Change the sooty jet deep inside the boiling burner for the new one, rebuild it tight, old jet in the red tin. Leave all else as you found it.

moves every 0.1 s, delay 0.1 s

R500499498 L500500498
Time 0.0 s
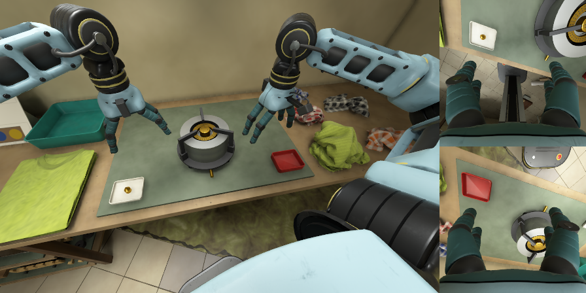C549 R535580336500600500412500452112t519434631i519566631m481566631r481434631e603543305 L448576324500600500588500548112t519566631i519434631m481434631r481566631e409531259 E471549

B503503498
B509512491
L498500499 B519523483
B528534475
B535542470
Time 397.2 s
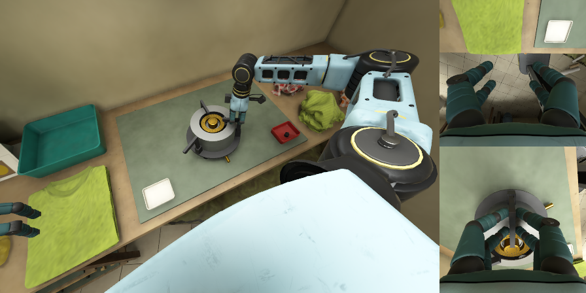C559 R517630359495600497496497400009t518487630i519512631m481512632r481486631e586557326 L399590253502600501588498547062t519539631i519461631m481461631r481539631e386547177 E466559

Rt500496501i500505500m500506500r500496500
R501500499m500502500
hold
hold
R500485499
R498471497501498500500t500498500i500502500m500501500r500498500
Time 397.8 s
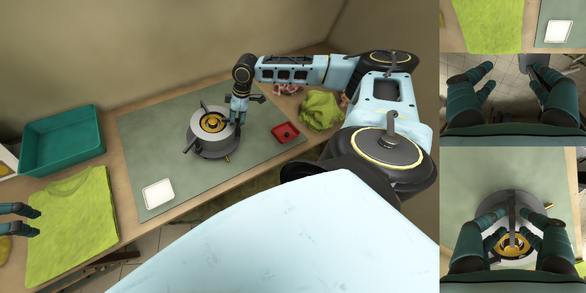C559 R517630359495600497496497400021t518481631i519519631m481519631r481481631e586557326 L399590253502600501588498547062t519539631i519461631m481461631r481539631e386547177 E466559

R486460490501490499500
R472461481501480499500e485490511
R456475472501469498500m500501500
R447492466501462498500
R441506461501458498500
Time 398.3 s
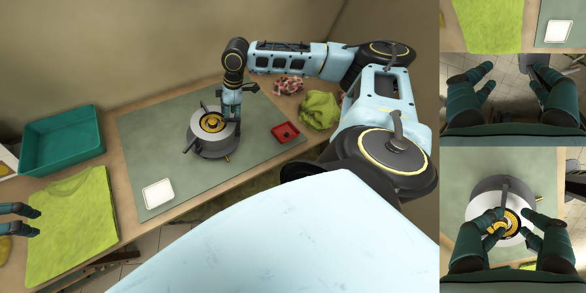C559 R507616353497600498520498402025t518479631i519520631m481520631r481480631e582554329 L399590253502600501588498547062t519539631i519461631m481461631r481539631e385547178 E466559

R440512460501457499500
R440513460501457500500
R443512461502459501500
R452510467502466501500
R464508475501474501500e462502505
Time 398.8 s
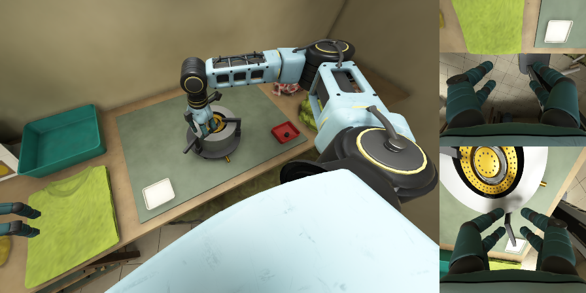C559 R482621337501600499573499432025t518479631i519521631m481521631r481480631e560558337 L399590253502600501588498547062t519539631i519461631m481461631r481539631e386547177 E466559

R479505485500484501500e477500502
hold
hold
hold
hold
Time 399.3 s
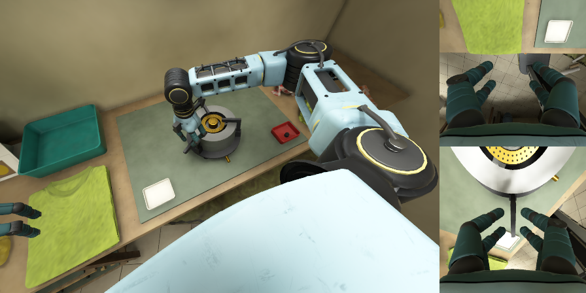C559 R475623332500600500585500447025t518479631i519521631m481521631r481480631e551559338 L399590253502600501588498547062t519539631i519461631m481461631r481539631e386548177 E466559

hold
hold
R502506499
R502512500
R502517500
R501517500
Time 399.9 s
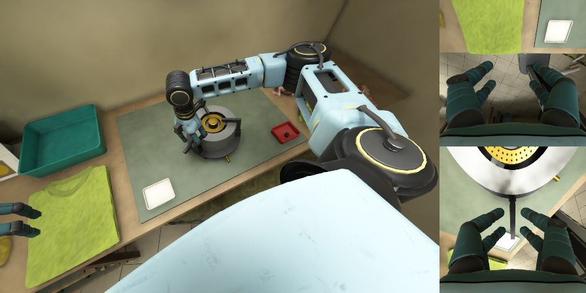C559 R475625332500600499584500446025t518479631i519521631m481521631r481480631e551559338 L399590253502600501588498547062t519539631i519461631m481461631r481539631e386548177 E466559

R501513499
R501508499
hold
hold
hold
